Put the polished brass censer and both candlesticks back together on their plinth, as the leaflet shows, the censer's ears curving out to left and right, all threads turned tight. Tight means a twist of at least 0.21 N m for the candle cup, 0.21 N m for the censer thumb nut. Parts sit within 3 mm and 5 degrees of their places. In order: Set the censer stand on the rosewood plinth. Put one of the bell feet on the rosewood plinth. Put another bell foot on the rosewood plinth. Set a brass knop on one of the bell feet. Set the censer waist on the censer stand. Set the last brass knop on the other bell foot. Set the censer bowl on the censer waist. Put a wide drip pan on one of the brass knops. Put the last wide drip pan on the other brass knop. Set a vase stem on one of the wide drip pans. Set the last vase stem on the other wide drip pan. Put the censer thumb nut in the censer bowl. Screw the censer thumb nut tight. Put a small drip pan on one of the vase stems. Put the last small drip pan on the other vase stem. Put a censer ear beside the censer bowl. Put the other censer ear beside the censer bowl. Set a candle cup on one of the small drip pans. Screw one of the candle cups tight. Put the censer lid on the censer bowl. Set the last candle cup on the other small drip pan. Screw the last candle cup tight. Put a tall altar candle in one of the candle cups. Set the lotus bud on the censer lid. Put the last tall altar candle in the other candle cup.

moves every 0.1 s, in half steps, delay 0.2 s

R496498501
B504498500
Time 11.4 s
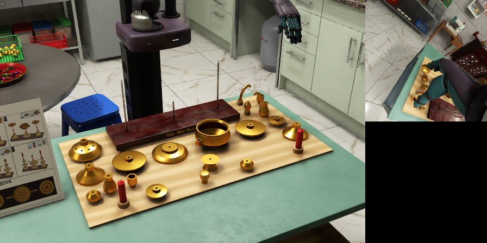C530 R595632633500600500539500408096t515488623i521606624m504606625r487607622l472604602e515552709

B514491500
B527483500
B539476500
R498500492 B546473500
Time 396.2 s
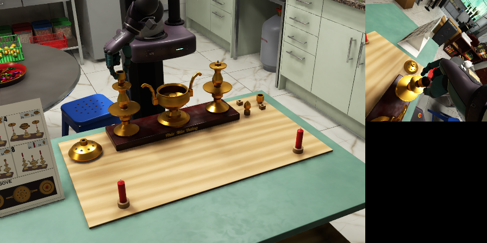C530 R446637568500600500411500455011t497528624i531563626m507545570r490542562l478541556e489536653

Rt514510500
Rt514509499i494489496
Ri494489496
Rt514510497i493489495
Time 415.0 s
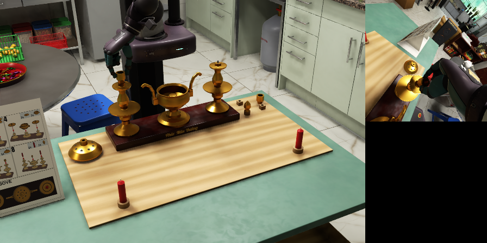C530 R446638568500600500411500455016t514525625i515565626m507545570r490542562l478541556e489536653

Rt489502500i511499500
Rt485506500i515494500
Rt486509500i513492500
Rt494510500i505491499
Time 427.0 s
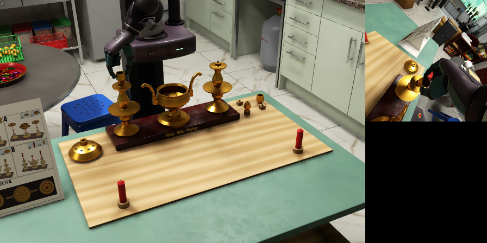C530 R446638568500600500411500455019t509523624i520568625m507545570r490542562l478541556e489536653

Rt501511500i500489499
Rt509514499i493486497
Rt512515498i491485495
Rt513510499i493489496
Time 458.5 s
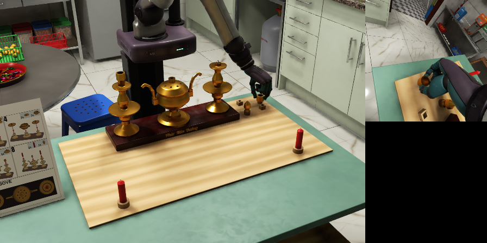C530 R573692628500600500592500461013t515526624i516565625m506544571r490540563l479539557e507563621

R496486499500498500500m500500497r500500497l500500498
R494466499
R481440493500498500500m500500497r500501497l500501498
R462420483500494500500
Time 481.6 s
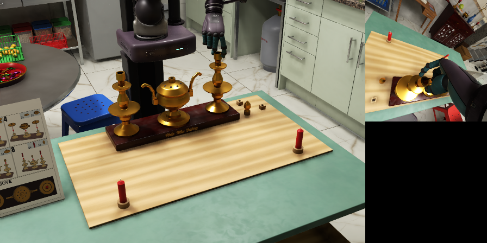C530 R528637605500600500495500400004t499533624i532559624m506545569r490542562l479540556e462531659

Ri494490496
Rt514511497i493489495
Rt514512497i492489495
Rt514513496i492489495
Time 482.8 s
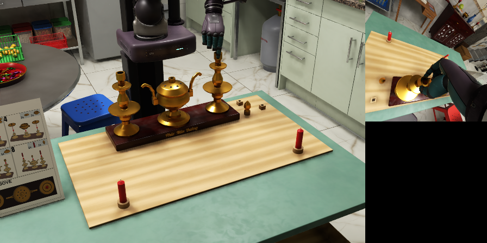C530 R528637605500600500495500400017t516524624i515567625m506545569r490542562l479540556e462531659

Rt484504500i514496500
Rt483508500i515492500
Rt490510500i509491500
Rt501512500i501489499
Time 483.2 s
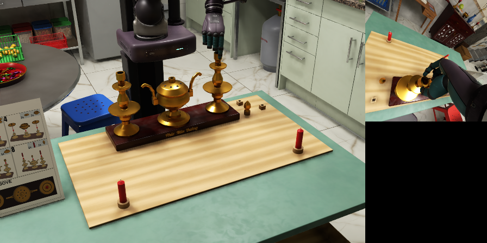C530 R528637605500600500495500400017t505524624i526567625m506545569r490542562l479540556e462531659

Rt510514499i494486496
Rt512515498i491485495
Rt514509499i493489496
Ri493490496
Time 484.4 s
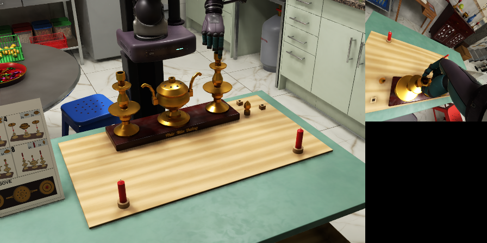C530 R528637605500600500495500400013t512526625i519564625m506545569r490542562l479540556e462531659

Rt501497499i499505500
Rt499496499i500505500
Rt494498500i506503500
Rt487502500i513498500
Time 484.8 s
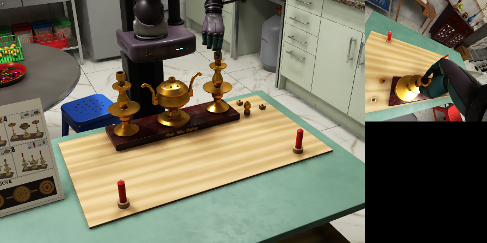C530 R528637605500600500495500400016t516524625i515566625m506545569r490542562l479540556e462531659

Rt483507500i516493500
Rt487510500i512491500
Rt496511500i504490499
Rt506513499i496488497
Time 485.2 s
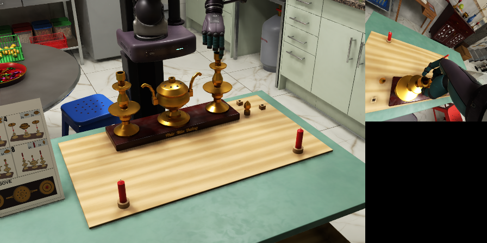C530 R528637605500600500495500400014t501526624i529565625m506545569r490542562l479540556e462531659

Rt512515498i492485495
Rt514510499i493489496
Ri493490496
Rt514509499i492490496
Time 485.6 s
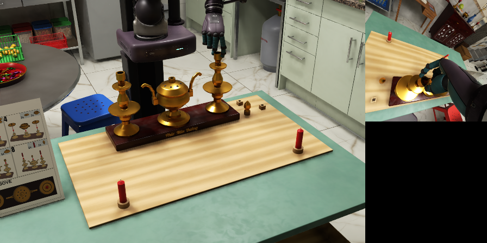C530 R528637605500600500495500400002t500534624i531557625m506545569r490542562l479540556e462531659

Rt514510497i492490495
Rt514511497i492489495
Rt514513496i493488495
Rt514515495i494487495
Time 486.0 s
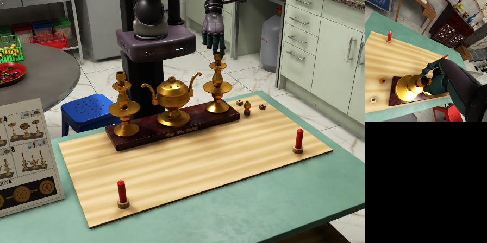C530 R528637605500600500495500400008t504529625i526561625m506545569r490542562l479540556e462531659

Rt513516495i495487495
hold
Rt504500500i496502500
Rt502498499i498504500
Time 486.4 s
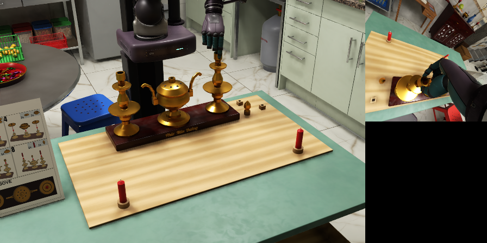C530 R528637605500600500495500400013t513526625i518564625m506545569r490542562l479540556e462531659

Rt501496499i498505500
Rt497498499i503503499
Rt490500500i510500500
Rt484505500i516495500
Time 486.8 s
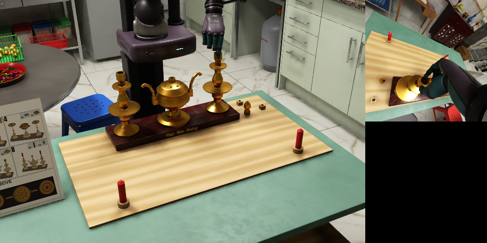C530 R528637605500600500495500400018t516523624i515568625m506545569r490542562l479540556e462531659

Rt484509500i515492500
Rt492510500i508491500
Rt502512500i498489498
Rt510514499i492486496
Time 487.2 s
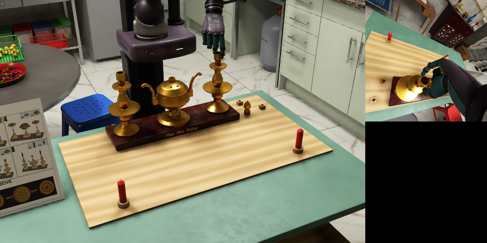C530 R528637605500600500495500400011t499528624i532563625m506545569r490542562l479540556e462531659

Rt512514498i491486495
Rt513509499i493489496
Rt514508499i494490496
Rt514509498i493490495
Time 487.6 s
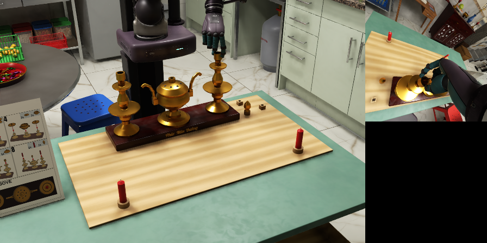C530 R528637605500600500495500400003t500534624i529558625m506545569r490542562l479540556e462531659

R498500502t515511497i493490495
Rt514512496i492489495
Rt514514496i493488495
Rt513515495i494487495
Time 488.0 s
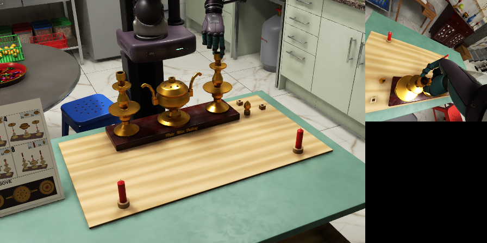C530 R528637605500600500495500400009t505529625i525562625m506545569r490542562l479540556e462531659

Rt512516495i496486495
hold
Rt503498500i498503500
Rt501496499i499505500
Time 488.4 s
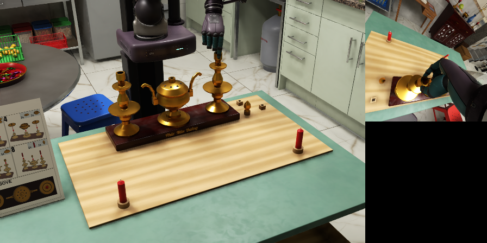C530 R528637605500600500495500400013t514526625i516564625m506545569r490542562l479540556e462531659

Rt499496500i501505500
Rt492499500i507502500
Rt486503500i514497500
Rt483508500i516492500
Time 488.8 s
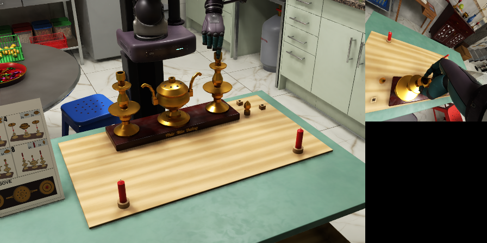C530 R528637605500600500495500400019t515523624i516569625m506545569r490542562l479540556e462531659

Rt488509500i511491500
Rt498511500i502490499
Rt508514499i494487497
Rt512515498i491485495
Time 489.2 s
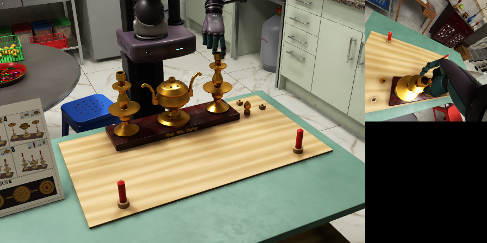C530 R528637605500600500495500400009t498529625i533562625m506545569r490542562l479540556e462531659

Rt514509499i493489496
Ri493490496
Rt514509498
Rt514511497i493489495
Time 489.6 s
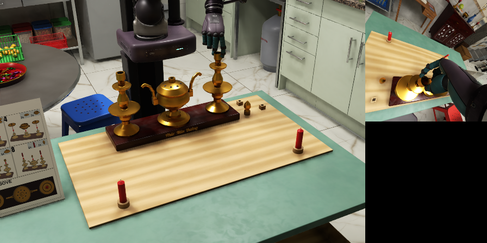C530 R528637605500600500495500400004t501533624i530558625m506545569r490542562l479540556e462531659

Rt514512496i492489494
Rt514513496i492488495
Rt514514496i493487495
Rt512516495i495486495
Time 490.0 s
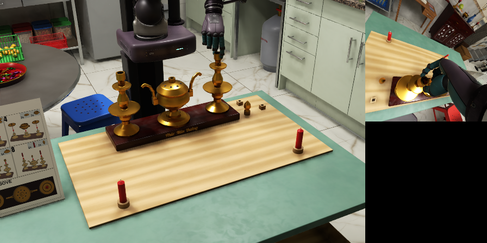C530 R528637605500600500495500400010t506528624i524562625m506545569r490542562l479540556e462531659

hold
Rt504500499i496502500
Rt502497499i498505500
Rt501496500i499505500
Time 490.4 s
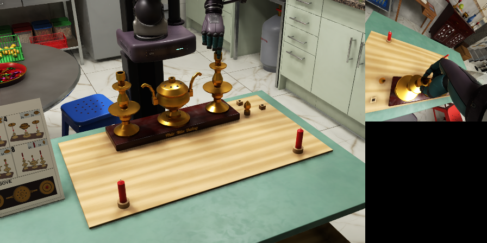C530 R528638605500600500495500400014t515526625i516564625m506545569r490542562l479540556e462531659

Rt496498500i505503500
Rt488501500i511499500
Rt483506500i516494500
Rt485509500i514492500
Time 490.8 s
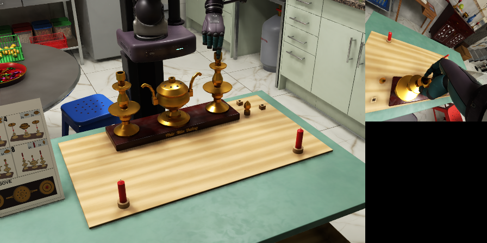C530 R528637605500600500495500400020t514522624i517569625m506545569r490542562l479540556e462531659

Rt494510500i506490499
Rt504513499i497488497
Rt512515498i492485495
Rt514510499i492489496
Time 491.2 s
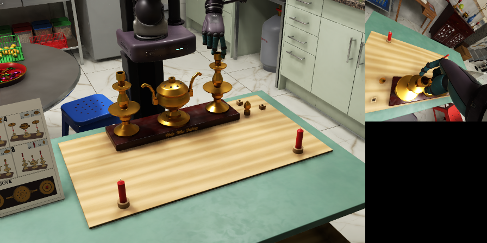C530 R528637605500600500495500400008t498530625i533562625m506545569r490542562l479540556e462531659

hold
Rt514509499
Rt513510498i493489496
Rt514511497i493489495
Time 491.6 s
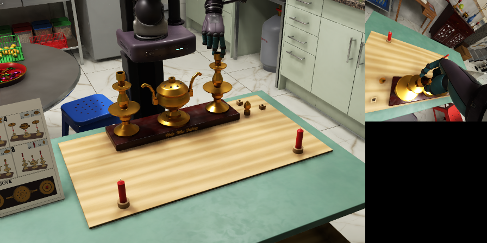C530 R528637605500600500495500400005t501532625i529559625m506545569r490542562l479540556e462531659

Rt514512496i492489495
Rt514514495i493488494
Rt513516495i494487495
Rt511517495i496486495
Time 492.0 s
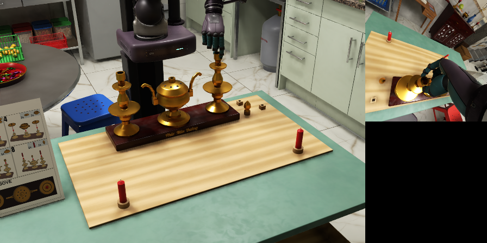C530 R528637605500600500495500400011t508528625i523563625m506545569r490542562l479540556e462531659

Rt505500499i496501500
Rt503498499i498503500
Rt502496499i499505500
Rt498497500i502503500
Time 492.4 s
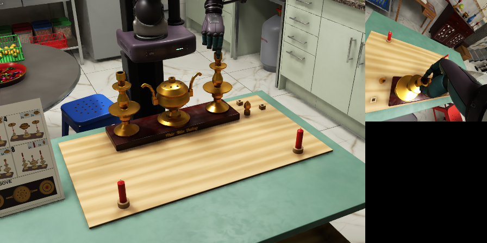C530 R528637605500600500495500400015t515525624i515566625m506545569r490542562l479540556e462531659

Rt491500500i509501500
Rt484504500i515496500
Rt483509500i516492500
Rt490509500i509491500
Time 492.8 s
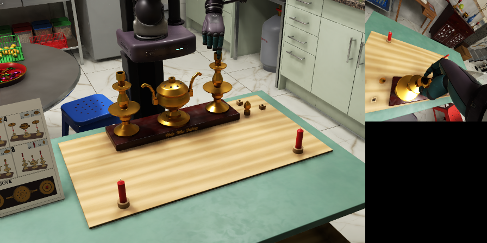C530 R528637605500600500495500400019t511523624i520569625m506545569r490542562l479540556e462531659

Rt500512500i500489499
Rt509514499i492486496
Rt512515498i491485495
Rt514509499i493489496
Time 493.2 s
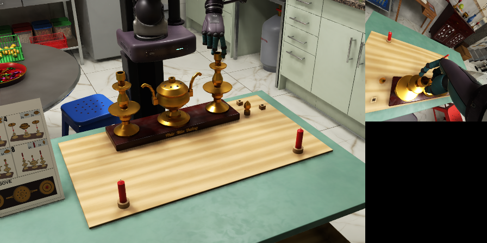C530 R528637605500600500495500400004t499533624i531558625m506545569r490542562l479540556e462531659

hold
Rt514509498i493490495
Rt514510497i492490494
Rt514512496i491489494
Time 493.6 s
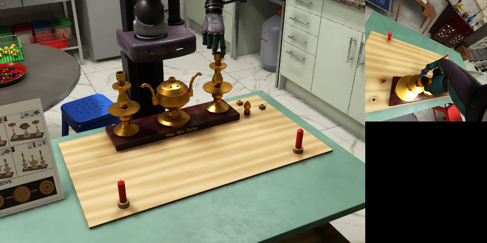C530 R528637605500600500495500400005t502532625i529559625m506545569r490542562l479540556e462531659

Rt514513496i492488495
Rt513515495i493487495
Rt512516495
hold
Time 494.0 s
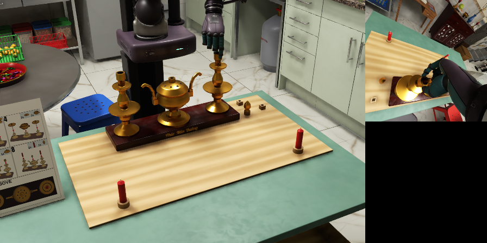C530 R528638605500600500495500400012t509527625i520564625m506545569r490542562l479540556e462531659

Rt503499499i499502500
Rt501496499i499505500
Rt499496500i500505500
Rt494498500i506502500
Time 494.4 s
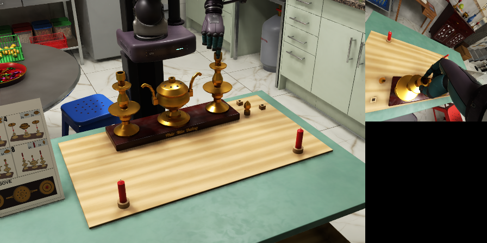C530 R528638605500600500495500400014t516526624i515565625m506545569r490542562l479540556e462531659

Rt487502500i513498500
Rt483507500i516493500
Rt487510500i512491500
Rt496511500i504490499
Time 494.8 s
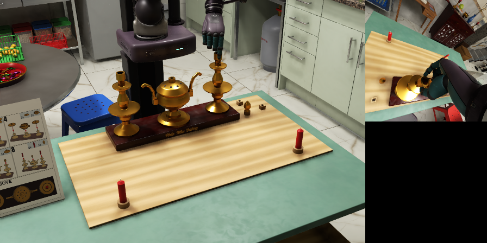C530 R528637605500600500495500400019t510523624i521569625m506545569r490542562l479540556e462531659

Rt506513499i495487497
Rt511515498i491485495
Rt514509500i493489497
Rt513509499i493490496
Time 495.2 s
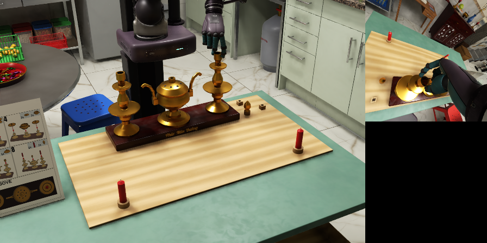C530 R528637605500600500495500400003t499533624i531558625m506545569r490542562l479540556e462531659

Rt514509499i493490496
Rt513510497i492489495
Rt514511497i492489495
Rt514513496
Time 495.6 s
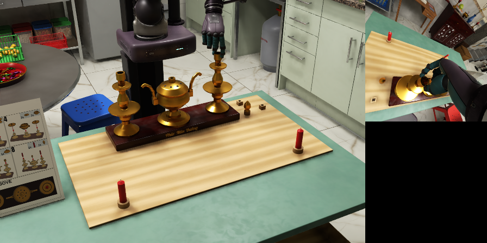C530 R528637605500600500495500400007t503531625i528560625m506545569r490542562l479540556e462531659

Rt514515495i494487494
Rt512516495i495486495
Rt511517495
Rt504500500i496501500
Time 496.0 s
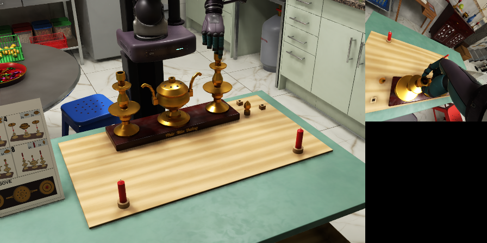C530 R528637605500600500495500400013t511527625i520564625m506545569r490542562l479540556e462531659

Rt502497500i498504500
Rt501496499i499505499
Rt497497499i503503499
R498500500t490500500i510500500
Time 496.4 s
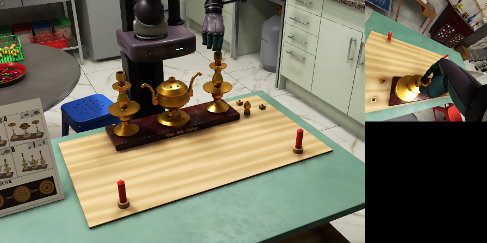C530 R528637605500600500495500400017t515524625i515567625m506545569r490542562l479540556e462531659

Rt484505500i516495500
Rt484509500i515492500
Rt492510500i508491500
Rt502512499i498489498
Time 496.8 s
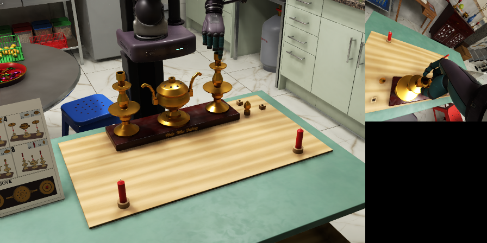C530 R528638605500600500495500400016t504525625i528567625m506545569r490542562l479540556e462531659

Rt510515499i492486497
Rt512515498i491486495
Rt513509499i493490496
Rt514509499
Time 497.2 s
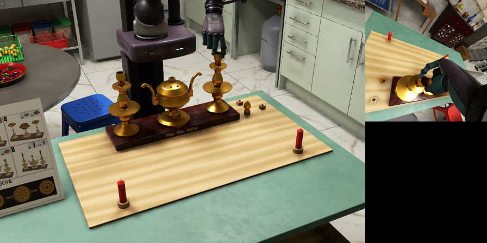C530 R528638605500600500495500400003t499533624i530558625m506545569r490542562l479540556e462531659

Rt515510498i494490495
Rt514511497i493489495
Rt514512496i492489495
Rt514514495i492488495
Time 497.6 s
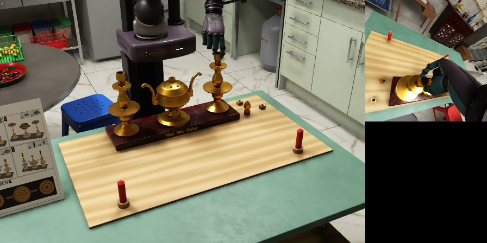C530 R528638605500600500495500400007t504530625i527560625m506545569r490542562l479540556e462531659

Rt513515495i494487495
Rt512517495
hold
Rt503499499i498503500
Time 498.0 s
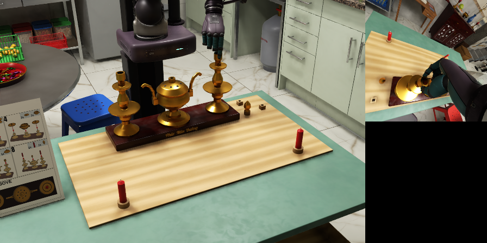C530 R528638605500600500495500400013t512526625i517564625m506545569r490542562l479540556e462531659

Rt501496499i498506500
Rt499497499i500505500
Rt492499500i507502500
Rt486503500i514497500
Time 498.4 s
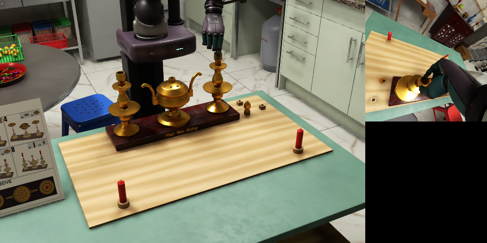C530 R528638605500600500495500400018t516523624i515568625m506545569r490542562l479540556e462531659

Rt483508500i516493500
Rt488509500i511491500
Rt498511500i502490499
Rt508514499i495487497
